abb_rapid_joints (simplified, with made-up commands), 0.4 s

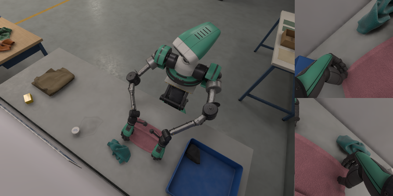R joints 68 29 -64 74 40 -66 43, 658 -145 19, -4 1 -100, 100 -2 -4, 36, tips 15 21 125, 21 72 126, 4 72 126, -13 73 122, -28 75 109. L joints 92 19 -103 59 68 -52 51, 676 87 15, -10 0 -100, -100 2 10, 0, tips 16 -43 122, 21 -57 125, 4 -57 124, -12 -53 122, -27 -56 109. Torso joints 240. Base. Camera 987 130 1161, -52 -24 -82, -49 87 5
T_ROB_R: MoveAbsJ [67.7,29.4,-63.6,73.9,39.9,-65.8,43.5], v10, fine, tool0;
T_ROB_R: g_MoveTo 36.5;
T_ROB_R: Set_thumb [14.8,20.9,124.6];
T_ROB_R: Set_index [20.9,72.4,125.6];
T_ROB_R: Set_middle [3.8,72.4,125.7];
T_ROB_R: Set_ring [-12.9,73.2,122.0];
T_ROB_R: Set_little [-27.6,75.0,109.2];
T_ROB_L: MoveAbsJ [92.0,18.9,-103.1,59.4,68.2,-52.0,51.4], v10, fine, tool0;
T_ROB_L: g_MoveTo 0.0;
T_ROB_L: Set_thumb [16.3,-43.0,122.0];
T_ROB_L: Set_index [21.4,-57.4,124.5];
T_ROB_L: Set_middle [3.7,-56.7,124.4];
T_ROB_L: Set_ring [-12.1,-53.3,121.6];
T_ROB_L: Set_little [-27.4,-55.6,109.1];
Set_torso [240.2];
Set_base [0.0,0.0,0.0];

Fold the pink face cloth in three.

T_ROB_R: MoveAbsJ [67.3,29.6,-63.7,74.4,38.9,-65.1,44.1], v10, fine, tool0;
T_ROB_R: g_MoveTo 37.1;
T_ROB_R: Set_thumb [14.9,21.1,124.6];
T_ROB_R: Set_index [20.8,72.5,125.6];
T_ROB_R: Set_ring [-12.9,73.3,121.9];
T_ROB_R: Set_little [-27.7,75.2,109.2];
T_ROB_L: MoveAbsJ [91.9,18.8,-103.1,59.3,68.3,-51.9,51.3], v10, fine, tool0;
T_ROB_L: Set_thumb [16.0,-48.2,120.1];
T_ROB_L: Set_index [20.8,-52.4,122.8];
T_ROB_L: Set_middle [3.9,-55.2,123.5];
T_ROB_L: Set_ring [-12.1,-53.6,121.6];
T_ROB_L: Set_little [-27.4,-56.1,109.1];
Set_base [0.0,-0.1,0.0];
